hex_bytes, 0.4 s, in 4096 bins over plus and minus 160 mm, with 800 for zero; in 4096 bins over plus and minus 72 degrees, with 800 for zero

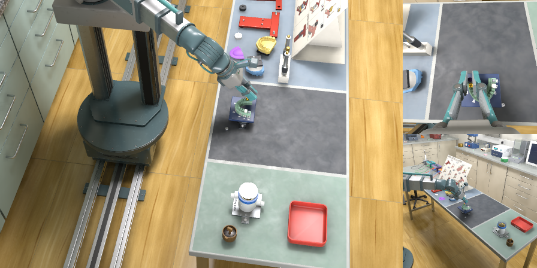R 150 1423 1226, 62 78 -7, -11 0 -99, 10. Base. Camera 2367, -1 80 60, 100 1 0

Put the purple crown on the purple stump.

7DB8098167FA80B7FAEBA800800800
